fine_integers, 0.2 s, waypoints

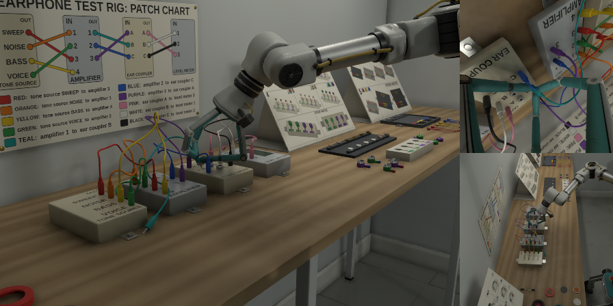R 750 -170 47, 51 30 -81, 69 41 59, 11, tips 0 -16 165, 9 4 166, -9 4 166. Base. Camera 66 516 318, 62 -75 -25, -77 -64 0
75028,-16951,4701,13517,23657,7759,1127,0,-1599,16550,927,446,16586,-888,419,16601,0,0,0

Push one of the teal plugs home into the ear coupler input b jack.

75499,-16695,4462,13519,23657,7757,0,0,-529,15927,-573,-368,15695,602,-383,15710,4,1,-2
